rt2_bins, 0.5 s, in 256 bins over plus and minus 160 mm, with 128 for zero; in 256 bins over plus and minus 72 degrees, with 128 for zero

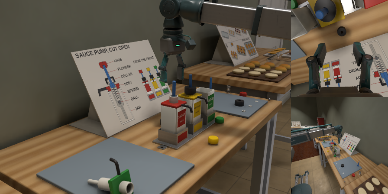R 768 111 176, 0 0 -100, 34 94 0, 58. Base. Camera 225 993 425, 57 -77 -29, -80 -59 -1

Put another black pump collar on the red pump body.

0 139 128 88 128 128 207 102 128 128 128
